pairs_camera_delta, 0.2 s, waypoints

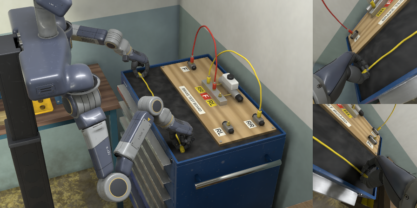R 92 156 1687, 5 87 49, 94 -20 26, 9, tips 16 36 124, 23 59 124, 6 60 125, -10 41 58, -22 41 53. L -75 -136 2096, -2 75 67, -96 18 -23, 9, tips 16 -37 124, 23 -60 125, 7 -61 126, -10 -40 59, -21 -40 54. Base. Camera 1124, -1 -81 -58

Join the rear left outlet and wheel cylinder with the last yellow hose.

R: position x=+0 y=+1 z=+1 rotation rx=-0.2 ry=-0.1 rz=+0.2 grip=-9 thumb thumb_x=+1 thumb_y=+17 thumb_z=-6 index index_x=-1 index_y=-7 index_z=-2 middle middle_x=+0 middle_y=-9 middle_z=-4 ring ring_x=+0 ring_y=+1 ring_z=-2 little little_x=+0 little_y=+1 little_z=-2 | L: position x=-1 y=+1 z=+1 rotation rx=+0.0 ry=-0.3 rz=+0.2 grip=-9 thumb thumb_x=+1 thumb_y=-19 thumb_z=-7 index index_x=-1 index_y=+8 index_z=-3 middle middle_x=-1 middle_y=+11 middle_z=-4 ring ring_x=+0 ring_y=-1 ring_z=-3 little little_x=+0 little_y=+0 little_z=-2
